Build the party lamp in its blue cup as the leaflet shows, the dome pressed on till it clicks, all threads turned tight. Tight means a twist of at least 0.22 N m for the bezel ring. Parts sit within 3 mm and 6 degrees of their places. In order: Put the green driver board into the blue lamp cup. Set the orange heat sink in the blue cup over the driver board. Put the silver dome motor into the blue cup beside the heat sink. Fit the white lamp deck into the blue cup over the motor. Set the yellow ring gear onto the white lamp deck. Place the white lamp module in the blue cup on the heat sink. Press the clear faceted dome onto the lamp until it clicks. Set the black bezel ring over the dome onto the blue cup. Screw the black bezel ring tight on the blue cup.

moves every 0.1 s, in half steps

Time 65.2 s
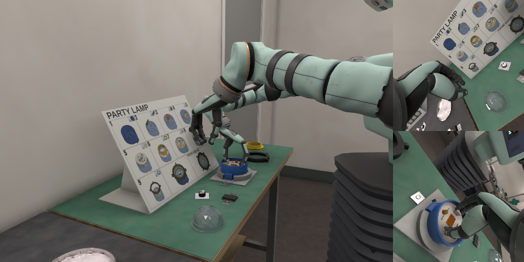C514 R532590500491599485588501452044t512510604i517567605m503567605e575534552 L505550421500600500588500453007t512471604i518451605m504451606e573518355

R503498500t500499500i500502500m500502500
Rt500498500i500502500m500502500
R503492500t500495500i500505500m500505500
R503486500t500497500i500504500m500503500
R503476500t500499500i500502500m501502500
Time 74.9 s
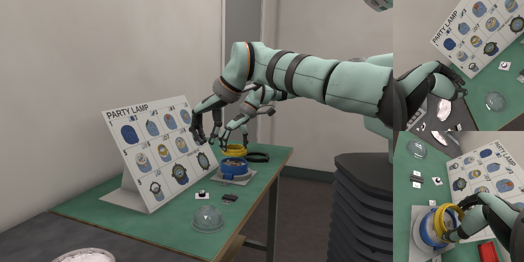C514 R532577499501600500404501470062t513502605i518577606m503577605e590537571 L505550421500600500588500453007t512471604i518451605m504451606e573518355

R501498504
hold
hold
Rt499518499m502494500
hold
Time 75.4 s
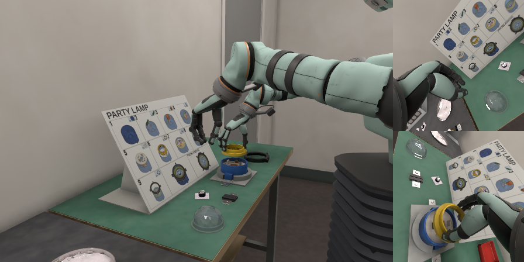C514 R532577499501600500404501470062t513502605i518577606m503577605e590537571 L505550422500600500588500453007t512471604i518451605m504451606e573518355

R503502500499502498500
R504512499496502498500
R504520499
R503524500499500498500t502518500i499490500m500493500
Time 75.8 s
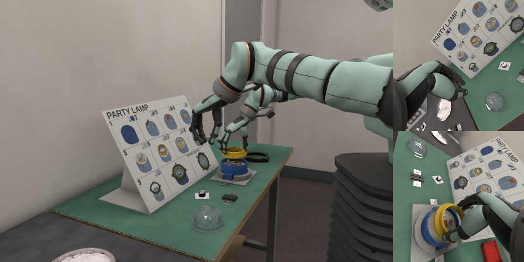C514 R532580499502600498404501471062t512502604i518577606m504577605e591539571 L505550422500600500588500453007t512471604i518451605m504451606e573518355

R503522500
R501514502
R503506500
hold
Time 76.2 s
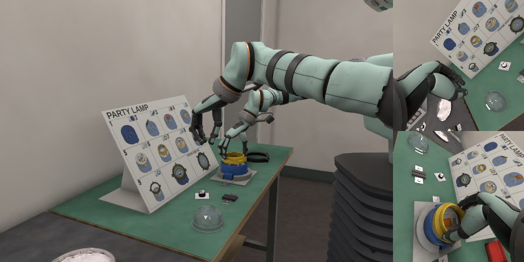C514 R532584499502600498404502471062t513503605i518577606m503577605e592541571 L505550422500600500588500453007t512471604i518451605m504451606e573518355

R502498499
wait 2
R503498500
R503502500
R503504500
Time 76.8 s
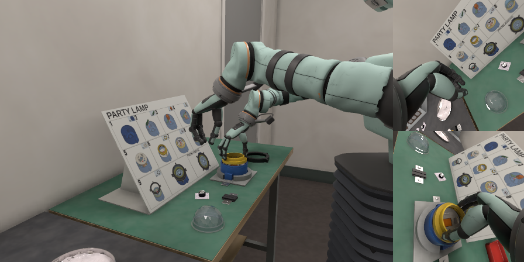C514 R532585499502600498404502471062t513503605i518577606m503577605e592542571 L505550422500600500588500453007t512471604i518451605m504451606e573518355

R502504499500502500500
R502504499
R503506500
R503506500
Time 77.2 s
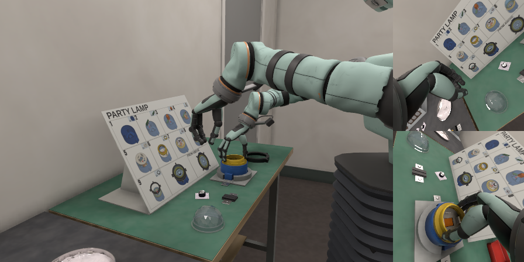C514 R532587499502600498404502472062t513503605i518577606m503577605e592543571 L505550421500600500588500453007t512471604i518451605m504451606e573518355

R503504500
R503504500
R503504500
hold
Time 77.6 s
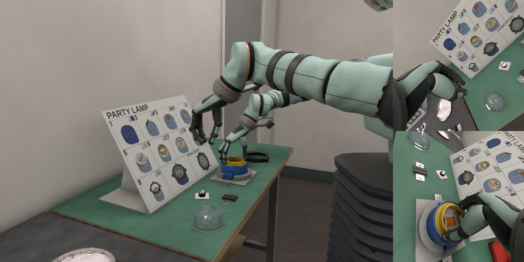C514 R532588499502600498404502472062t513503605i518577606m503578605e592544570 L505550422500600500588500453007t512471604i518451605m504451606e573518355

R500500500
hold
R503498500
hold
hold
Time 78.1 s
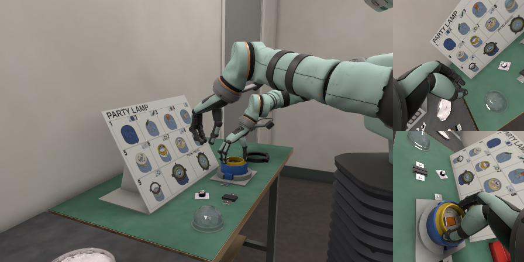C514 R532589499502600498404502472062t513503605i518577606m503577605e592544570 L505550421500600500588500453007t512471604i518451605m504451606e573518355

Rt501509500i499495500m500496500
R503496500t500501500i500500501m500500501
Rt500499500i500501500m500501500
Rt500498500i500501500m500502500
Rt500497500i500502500m500502500
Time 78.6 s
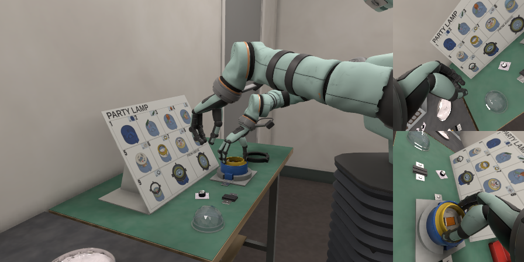C514 R532588499502600498404502472064t513502605i518578606m503579606e592544570 L505550422500600500588500453007t512471604i518451605m504451606e573518355

Rt500496500i500503500m500503500
R500494500t500494500i500504500m500505500
R500488500t500493500i500505500m500505500
R503478500t500493499i500506499
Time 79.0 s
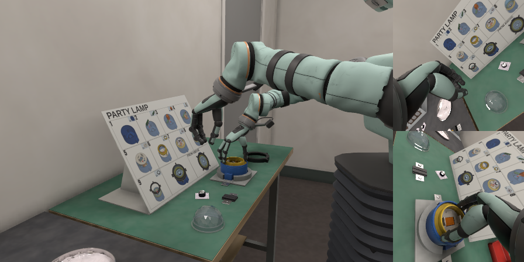C514 R532587499502600498404502472072t513498605i518582606m503582606e592543570 L505550422500600500588500453007t512471604i518451605m504451606e573518355

R503466500t500498500i500501500
R503460500i500499500m501500500
R502458499t500501500i500499500
R502466499m500499500
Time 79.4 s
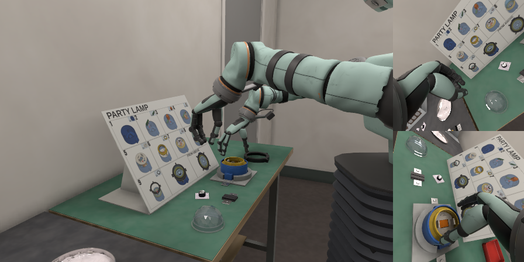C514 R532580499502600498404502472075t513496605i518582606m504584606e591539571 L505550422500600500588500453007t512471604i518451605m504451606e573518355

R502476499
hold
hold
hold
R503496500m500499500
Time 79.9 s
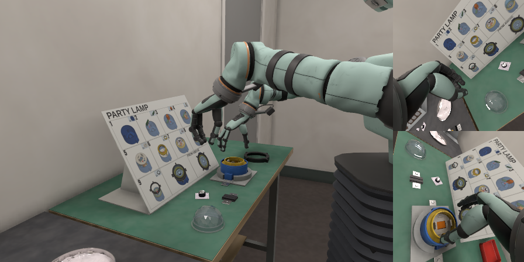C514 R532577499502600498404502472074t513496605i518583606m503583606e590537571 L505550422500600500588500453007t512471604i518451605m504451606e573518355

Rt500498500i499502500m500486497
Rt500496499i497504499m501466485
Rt500494499i496505498m501460470
Rt500495499m502470462
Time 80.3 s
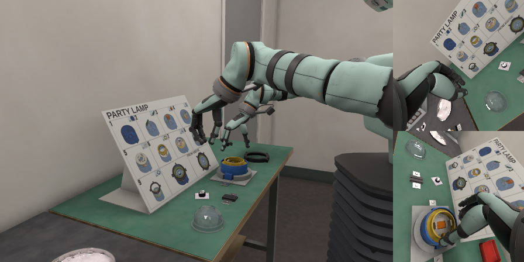C514 R532577499502600498404502472061t513491604i514585605m504544584e590537571 L505550422500600500588500453007t512471604i518451605m504451606e573518355

hold
hold
Rm500499495
hold
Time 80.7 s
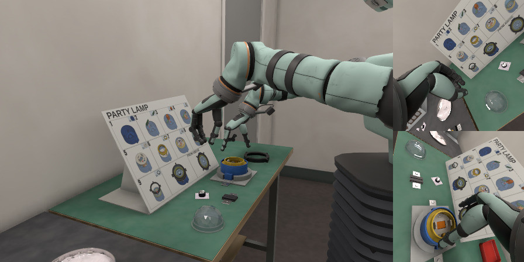C514 R532577499502600498404502472058t513490603i514585605m505537563e590537571 L505550422500600500588500453007t512471604i518451605m504451606e573518355

R500488497500502500500t500505501i499495500
R498474494498506501500t500510501i499489500
R487470480496516501500t500512501
R468480456494530499500t500512500
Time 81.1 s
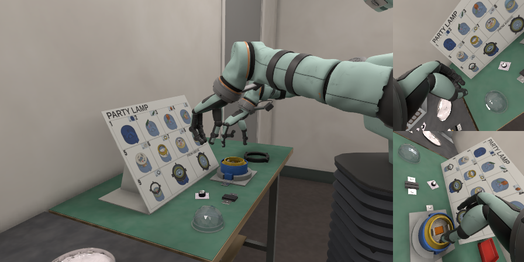C514 R529573495502600496402501481042t513500605i513574606m505537563e588535569 L505550422500600500588500453007t512471604i518451605m504451606e573518355

R454494439492544499500t499511500i500494499
R450506430488554501500t499512500i500489500
R451516432487558503500t500511500i500489500
R454520435487560506500t500502500i500498500
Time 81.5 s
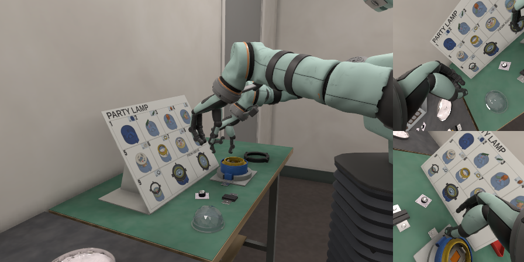C514 R518576480499599487402502521024t512513605i513564605m505537562e576538551 L505550421500600500588500453007t512471604i518451605m504451606e573518355

R455524436488560507500t501508499i501492499m500500498
R456530435489560509500t500501500i500498500m501500500
R458536437489556509500t500503500m500500501
R461540444492548509500t500505499i500495499m500500501
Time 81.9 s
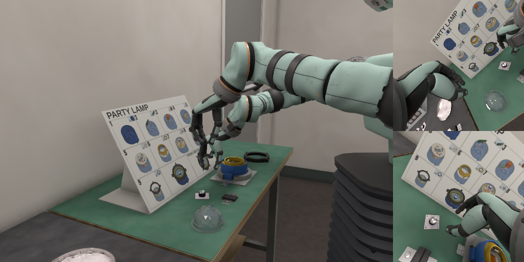C514 R507583466488598482420501560020t513516604i513561605m505536562e570542528 L505550421500600500588500453007t512471604i518451605m504451606e573518355

R471538457493536508500t500501500i500501500
R483530472497524505500i500501500
R492518486498512504500
hold
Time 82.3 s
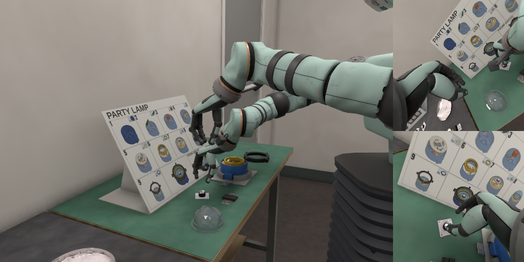C514 R503589460482597482430500572019t513517604i513561605m505537562e570544514 L505550421500600500588500453007t512471604i518451605m504451606e573518355

hold
R502498503
hold
R504502502
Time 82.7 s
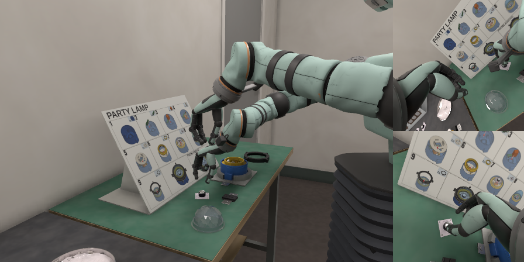C514 R503590461482597482430500572019t513517604i513561605m505537562e570544514 L505550421500600500588500453007t512471604i518451605m504451606e573518355

R502512503
R504522505
R504530505
R502532503
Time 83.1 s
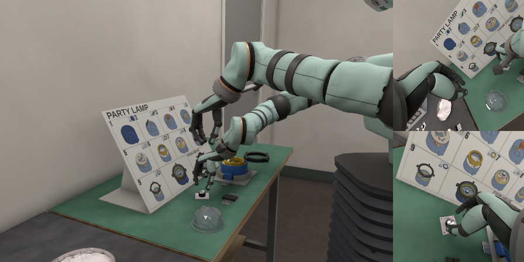C514 R503596461482597482430500572019t513517604i513561605m505537562e571546513 L505550421500600500588500453007t512471604i518451605m504451606e573518355

R502528503
R504520502
R503512500
R502504503
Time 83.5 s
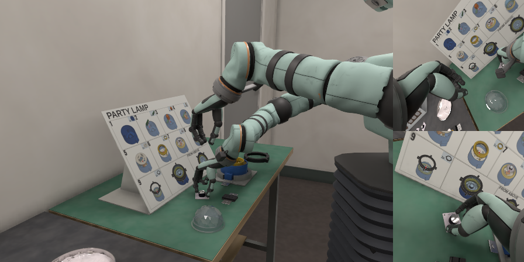C514 R503600461482597482430500572019t513517604i513561605m505537562e572548512 L505550421500600500588500453007t512471604i518451605m504451606e573518355

hold
hold
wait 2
R503498500501498502500t500503500i500498500
Rt500505500i500496500
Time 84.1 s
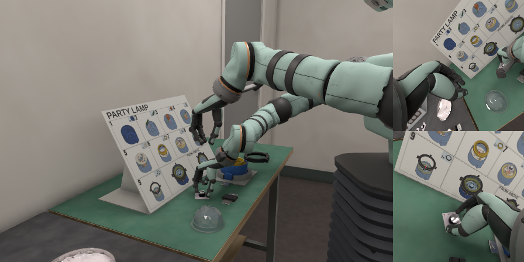C514 R503601461482597482430500571018t513518604i513561605m505537562e572549512 L505550421500600500588500453007t512471604i518451605m504451606e573518355

R501498502i500496500
Rt500504500i500496500
Rt500504500i500496500
Rt500504500i500496500
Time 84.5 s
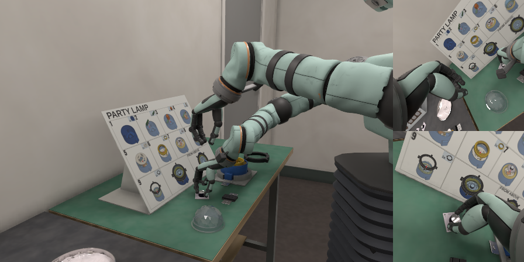C514 R503601461481597482430499571011t513523604i513556605m505537562e572549512 L505550421500600500588500453007t512471604i518451605m504451606e573518355

R504496502t500504500i500496500
Rt500502499i500498499
Rt500507498i501492498m500500498
R502494503t501512496i502487496m500500497
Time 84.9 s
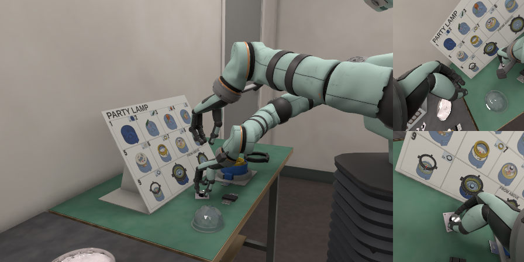C514 R503601461481597482430499571008t513525604i513554605m505537561e572549512 L505550421500600500588500453007t512471604i518451605m504451606e573518355

R502480503498496501500t501514496i502486496e495486507
R502464503498490501500t501514496m500500497
R505450506500474500500
R509446511500458500500m500500497
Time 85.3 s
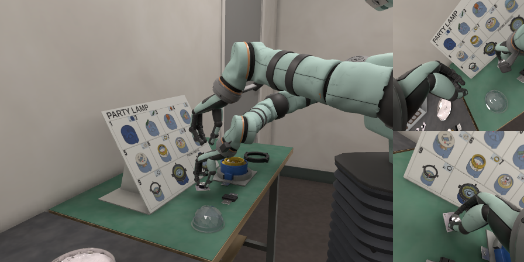C514 R503593462484597480420499560007t513525604i513554605m505537558e571546518 L505550421500600500588500453007t512471604i518451605m504451606e573517355

R513446520500446500500
R518450526499440498500
R521456529499436498500i502486495m500500497
R522464531500434500500
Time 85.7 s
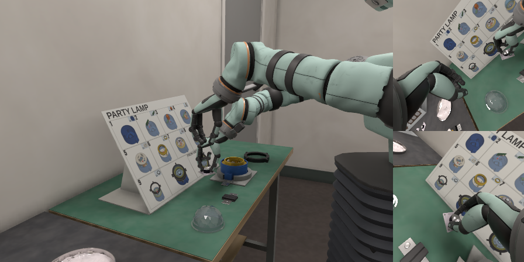C514 R507583467494597475402499519007t513525604i513553605m505537555e571541536 L505550421500600500588500453007t512471604i518451605m504451606e573517355

R523472533500434500500e514476573
R522474534499434498500
R522478534499434498500t502514496i502487496m500501499
R523480533499434498500
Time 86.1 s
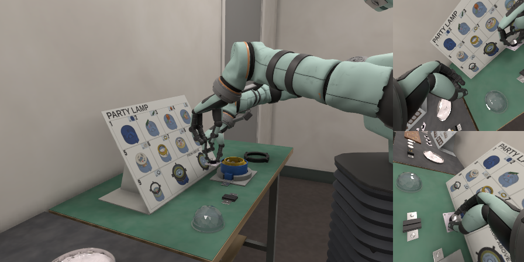C514 R512579474507597476405500469008t513525604i513553605m505537554e575536551 L505550421500600500588500453007t512471604i518451605m504451606e573518355

R523482533499436498500
R523484533499436498500
R523488533499434498500
R523490533499434498500
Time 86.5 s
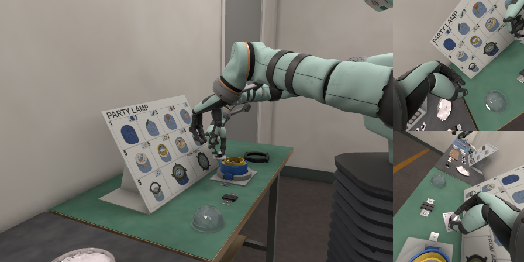C514 R518577481518597482430500428008t513525604i513554605m505538553e578535557 L505550421500600500588500453007t512471604i518451605m504451606e573518355

R525490531499434498500
R528490532499434498500
R529490533500434500500
R529492536500434500500
